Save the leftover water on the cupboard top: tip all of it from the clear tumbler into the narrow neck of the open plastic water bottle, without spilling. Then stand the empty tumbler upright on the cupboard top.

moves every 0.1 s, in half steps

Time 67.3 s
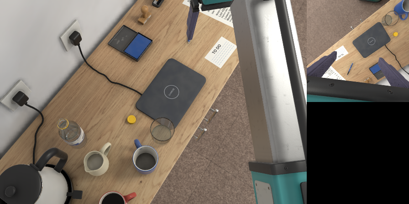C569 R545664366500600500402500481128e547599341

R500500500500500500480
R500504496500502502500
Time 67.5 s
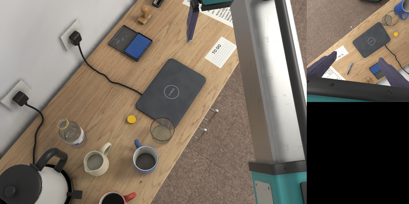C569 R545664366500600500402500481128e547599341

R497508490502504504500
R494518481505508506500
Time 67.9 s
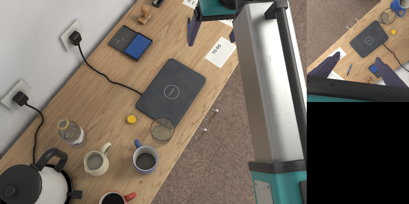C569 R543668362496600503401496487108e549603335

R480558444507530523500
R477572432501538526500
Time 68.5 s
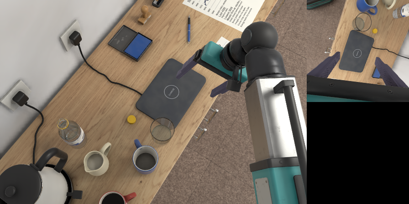C569 R534694338465593504415466540108e559627311

R474570443459544529500
R476564450452538525500
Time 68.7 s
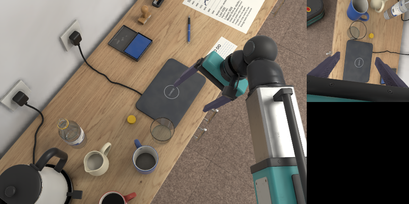C569 R532702331455589496427466559108e563636309

R479558456446534524500
R482552464444528522500
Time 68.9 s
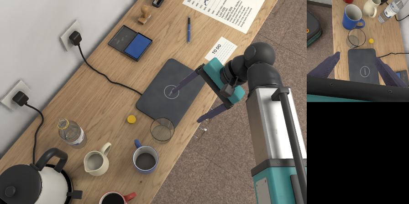C569 R530706328448585487435471571108e566645312

R483544470446522518500
R485534477451514515500
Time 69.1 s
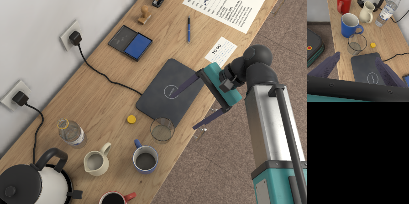C569 R527712324439575473445486582108e569654317

R488526483459508512500
R493518491471504507500
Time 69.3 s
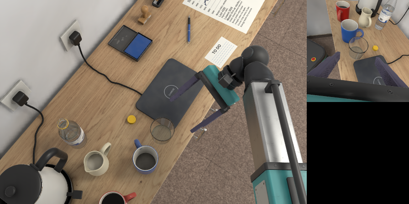C569 R527714323436569466447493585108e571661322

R495510494480502504500
R498504496
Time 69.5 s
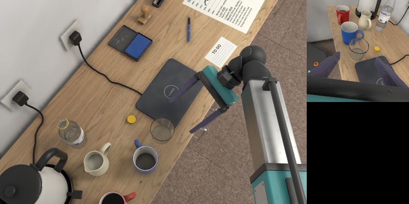C569 R526716322435565461448500585108e571665325

R500500498496500500500
hold
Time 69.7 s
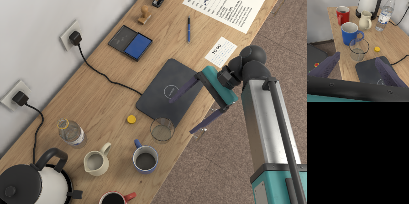C569 R526716322435564460448501585108e571666325

hold
R494506499
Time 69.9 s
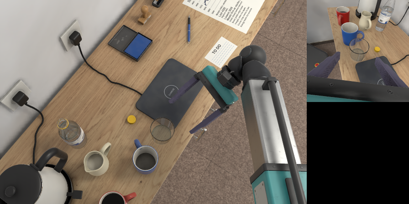C569 R526716322435564460448501585108e571666325

R487514493
R474528487
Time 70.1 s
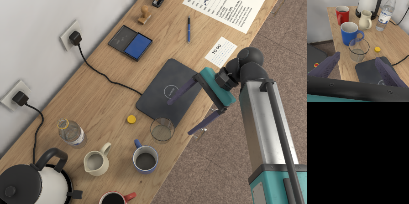C569 R524718321435564460448500585108e570667325

R466538480
R457546474
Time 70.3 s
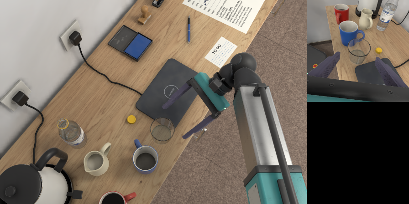C569 R520723318435564460448501585108e567670323

R453548473
R457544474
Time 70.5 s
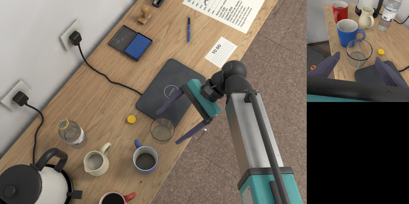C569 R515728315435564460448501585108e562675320

R465536478
R472528483
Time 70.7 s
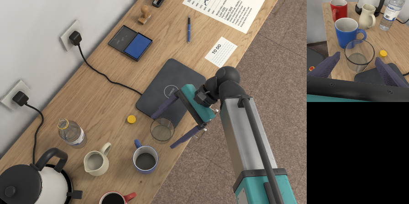C569 R511732313435564460448501585108e559678318

R476522486
R481516490
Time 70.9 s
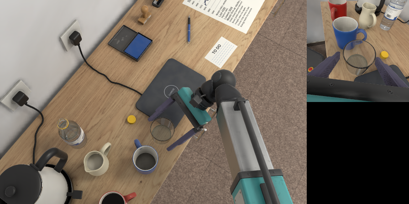C569 R509734312435564460448500585108e557680316

R487512491502500500460
R494508497502500500460
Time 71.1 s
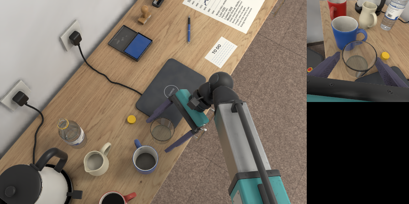C569 R508735311435565460448500585108e555681315

R496504498500500500460
hold
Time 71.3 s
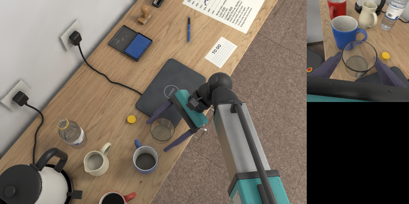C569 R507735311435565460448500585089e555682315

R500500500500500500460
R500500500500500500460
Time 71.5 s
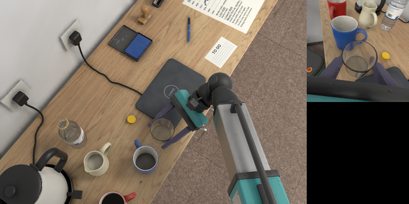C569 R507735311435565460448500585077e555682315

R500500500500500500490
R500500500500500500490
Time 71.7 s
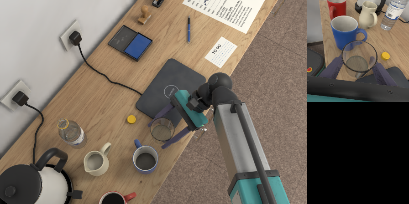C569 R507735311435565460448500585077e555682315

R500500500500500500490
hold
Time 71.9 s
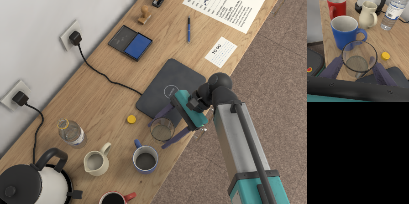C569 R507735311435565460448500585077e555682315

hold
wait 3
R500490500
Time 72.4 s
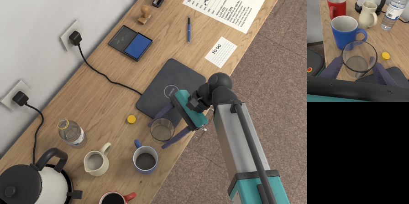C569 R507735311435565460448500585077e555682315

R500478500
R496456500
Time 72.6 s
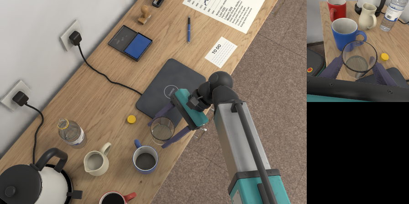C569 R507732311435565460448500585077e555680315

R492436503500502502500
R481416508500510502500
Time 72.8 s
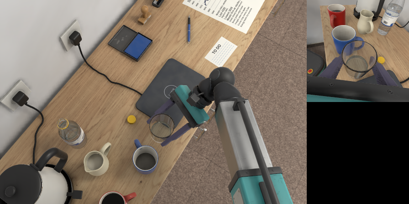C569 R506725311434565462449500586077e554675315

R467406510500516500500
R449406514500518500500
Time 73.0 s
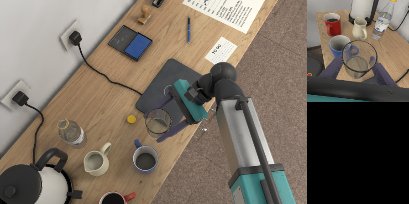C569 R502714313432565466455500589077e553666312

R432412519500520502500
R420424525502522500500
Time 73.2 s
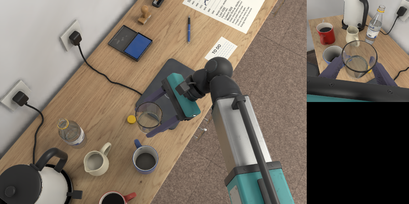C569 R496707314430565470460500592077e548658311

R416438525508522495500
R418454527515520488500
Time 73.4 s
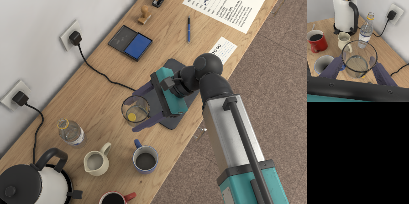C569 R484699318430568480470497595077e541650308

R425466528520520482500
R428474526522520478500
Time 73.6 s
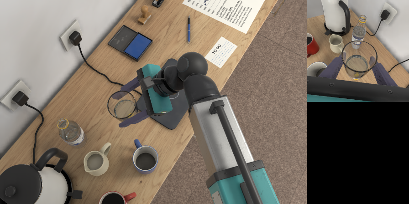C569 R476696321435575490476492597077e531644305

R430480522522520478500
R437484517521520476500
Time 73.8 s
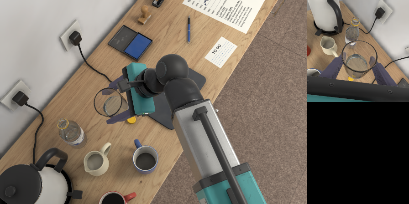C569 R469694323441581501482486597077e521638300

R445488512519518476500
R458492505518516478500
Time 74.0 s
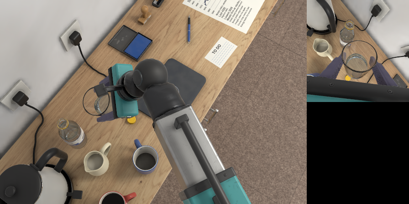C569 R463693324450586511487481597077e511634295

R470496499514514482500
R481494496509510487500
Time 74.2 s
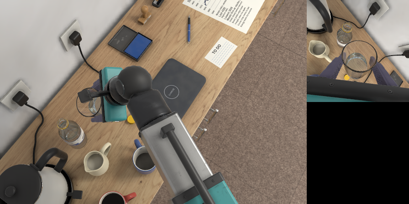C569 R460693323456588517491476597077e504632290

R492494497505506491500
hold
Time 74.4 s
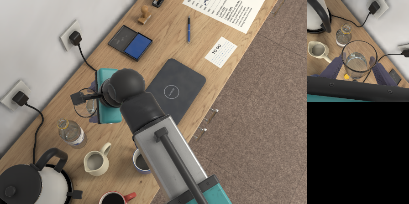C569 R459693323458589519492475597077e501631288

hold
hold
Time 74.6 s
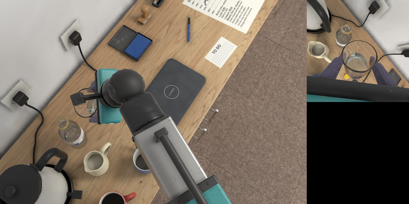C569 R460693323458589519492475597077e501631288

R500498498502500498500
R498498498504500496500
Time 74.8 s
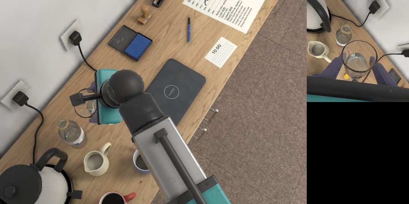C569 R459693323459589520492475596077e501631288

R496496498505500491500
R494494499509500487500
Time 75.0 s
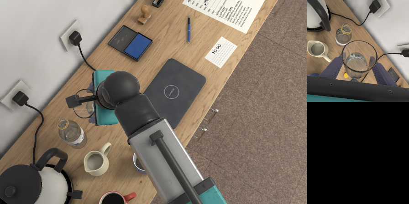C569 R459693323463590522491473596077e499630287

R491492495510500483500
R489490495512500479500
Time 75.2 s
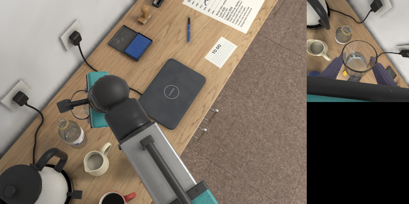C569 R458692322469592526489470595077e495629284

R487490495514500476500
R487492495515500474500
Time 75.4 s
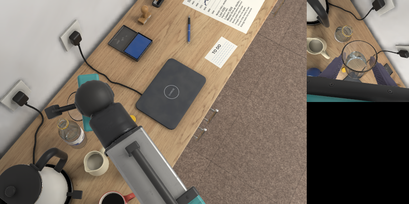C569 R457691322478593531486466593077e489628281

R487492493516500476500
R487492493516500476500
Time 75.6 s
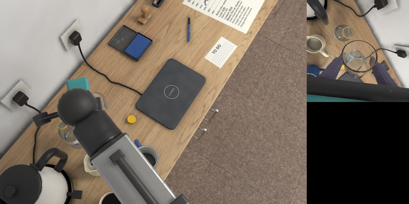C569 R455690321486592536482462591077e482627278

R487492493516500476500
R487494493514500478500
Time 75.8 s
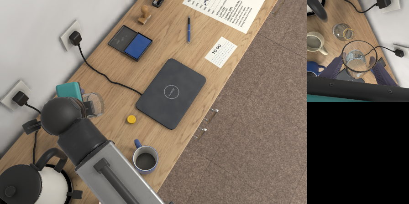C569 R454690321494591542479458588077e476627274

R489496495510500481500
R492496497508500485500
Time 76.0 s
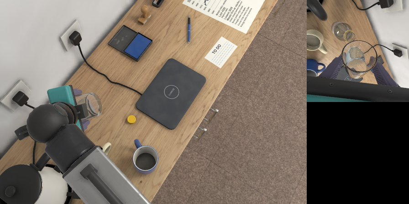C569 R453690320501589545476457587077e471628271

R494496497507500489500
hold
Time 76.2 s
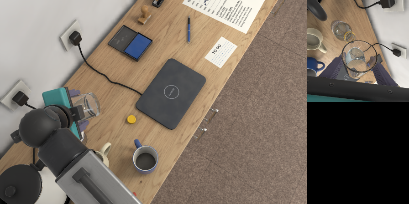C569 R452690320503588547475456586077e468629270

R498498498502500498500
hold
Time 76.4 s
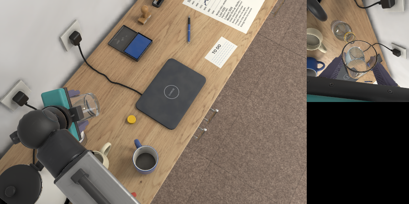C569 R452690320504588547474455586077e467629269

R500498500
hold
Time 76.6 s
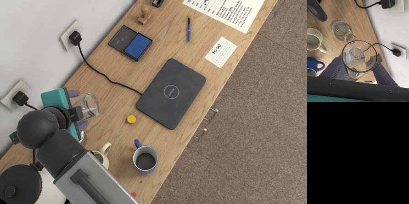C569 R452690320504588547474455586077e467629269

hold
hold
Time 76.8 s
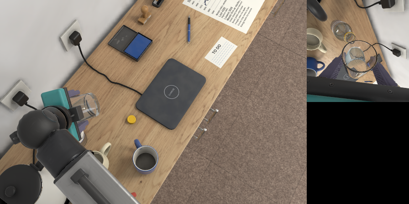C569 R452690320504588547474455586077e467629269

hold
hold
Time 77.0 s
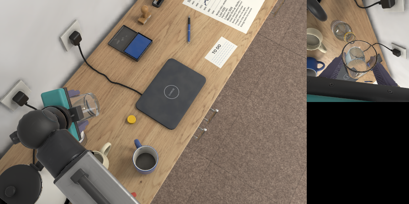C569 R452690320504588547474455586077e467629269

hold
hold
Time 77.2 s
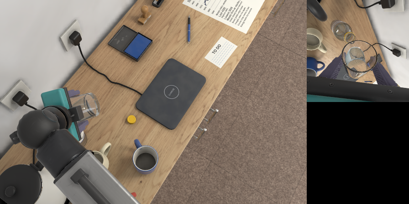C569 R452690320504588547474455586077e467629269

hold
hold
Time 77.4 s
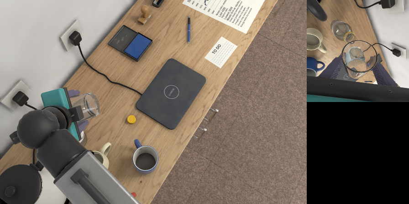C569 R452690320504588547474455586077e467629269

R500498500500500498500
R500498500502500496500
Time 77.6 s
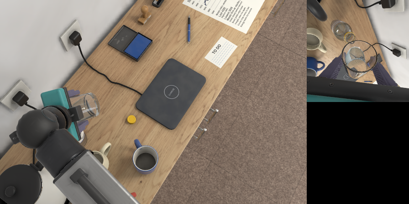C569 R452690320505588547474455586077e467629270

R502496500503500494500
R502494500505500491500
